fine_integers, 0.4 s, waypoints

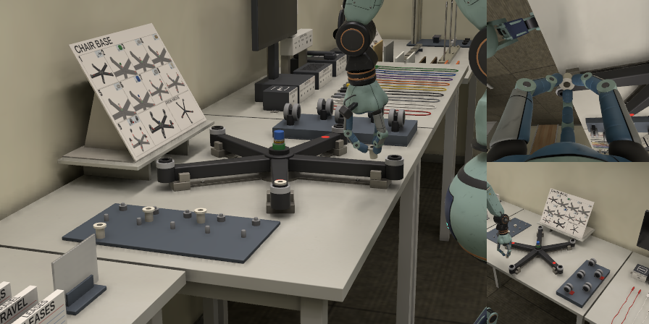R 261 -162 114, -12 -17 -98, 72 -70 3, 18, tips 0 -18 146, 13 8 146, -15 8 146. Base. Camera -81 1537 582, 34 -90 -28, -94 -35 -2
26091,-16180,11392,27855,11704,-2623,1779,0,-1780,14633,1323,799,14582,-1529,836,14555,0,0,0

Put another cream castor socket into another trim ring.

22954,-22676,11392,28455,8177,-2941,325,0,-316,13899,-77,-501,13582,1,-205,13657,34,-44,0
